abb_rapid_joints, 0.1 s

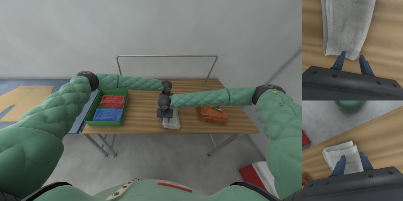R joints 74 40 -103 121 -113 84 -86, 569 -108 55, -2 -11 -99, 15 98 -11, 42. L joints 78 15 -102 90 -100 69 -112, 734 -135 54, -1 -10 -99, 16 98 -10, 42. Torso joints 770. Base. Head 0 46. Camera 146 -3 729, 69 0 -73, 0 -100 0
T_ROB_R: MoveAbsJ [73.9,40.2,-102.6,121.4,-113.1,83.6,-85.9], vmax, fine, tool0;
T_ROB_R: g_MoveTo 42.4;
T_ROB_L: MoveAbsJ [78.3,15.4,-102.0,90.4,-100.3,69.3,-111.8], vmax, fine, tool0;
T_ROB_L: g_MoveTo 42.4;
Set_torso [769.7];
Set_base [0.0,0.0,0.0];
Set_head [0.0,46.0];

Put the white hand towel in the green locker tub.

T_ROB_R: MoveAbsJ [73.6,40.1,-102.7,121.1,-113.4,83.4,-86.0], vmax, fine, tool0;
T_ROB_L: MoveAbsJ [78.0,15.3,-102.2,90.2,-100.5,69.1,-111.9], vmax, fine, tool0;
